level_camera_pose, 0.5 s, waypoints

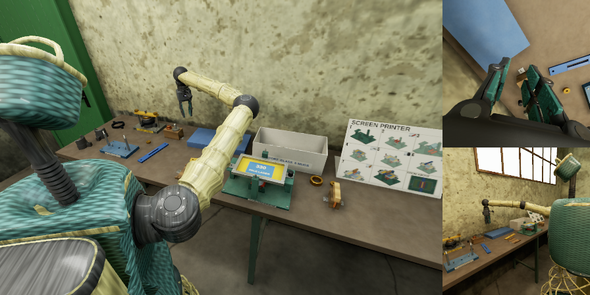R -237 548 1167, 0 100 -1, -94 0 -33, 32. Base. Camera 762, -2 57 82, 100 4 0
R441637542500600499406500467032 B500500500

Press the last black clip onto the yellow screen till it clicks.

B544504600
